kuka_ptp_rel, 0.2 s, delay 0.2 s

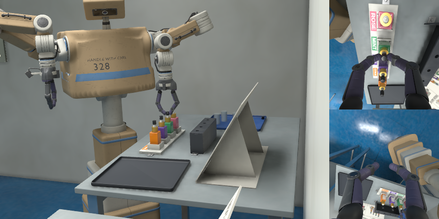R joints 140 54 -123 139 -75 25 14, 269 -327 1071, 0 0 -100, -92 40 0, 23, tips 0 -20 146, 0 20 146. L joints 110 18 -111 122 -68 7 62, 306 157 978, 0 0 -100, 65 76 0, 11, tips 0 14 145, 0 -13 146. Torso joints 556. Base. Camera 1822 -567 1357, -88 41 -21, 43 90 -5

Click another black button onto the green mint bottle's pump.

R: PTP_REL {A1 0.02, A2 0.00, A3 0.01, A4 0.04, A5 0.01, A6 0.01, A7 0.05}
R: GRIP(22.9)
L: PTP_REL {A1 2.18, A2 1.27, A3 1.39, A4 1.04, A5 -0.98, A6 2.64, A7 1.08}
L: GRIP(16.1)
